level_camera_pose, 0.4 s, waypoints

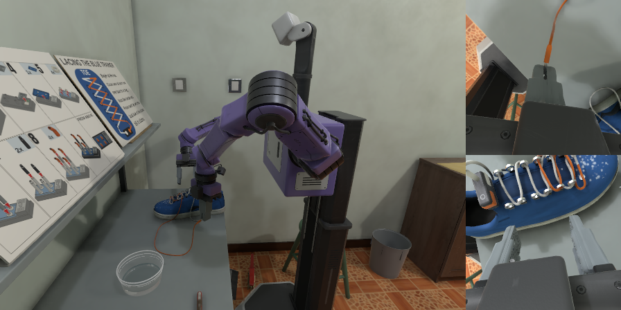R -192 458 1004, 5 80 -60, -100 7 0, 60. L -80 444 705, -2 100 -2, -74 0 67, 2. Base. Camera 567, 1 31 95, 100 -2 0
R452615501505580440400507500060 L480611426498600498426500567002 B500500500

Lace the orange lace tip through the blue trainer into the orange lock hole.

R452616501506579439401500490060 L475631448501600506402500522000
